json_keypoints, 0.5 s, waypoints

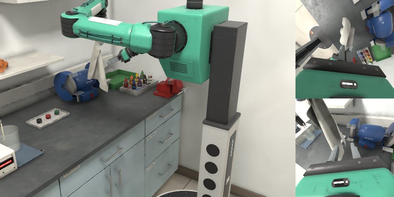R 596 -68 312, 76 45 -47, 50 -86 0, 39. L 607 -14 438, 0 0 -100, 76 -65 0, 2. Base. Camera -520 1298 832, 49 -78 -39, -85 -53 1
{"right": {"points": [504.1, -121.6, 368.4, 580.9, -42.7, 312.3, 610.4, -93.3, 312.1]}, "left": {"points": [606.4, -14.6, 558.5, 614.9, -21.5, 438.5, 598.2, -7.2, 438.5]}, "base": [0.0, 0.0, 0.000]}

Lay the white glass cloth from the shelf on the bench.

{"right": {"points": [540.8, -104.5, 348.5, 617.6, -25.6, 292.5, 647.0, -76.3, 292.2]}, "left": {"points": [606.4, -14.4, 558.5, 614.1, -20.7, 438.5, 598.9, -7.7, 438.5]}}
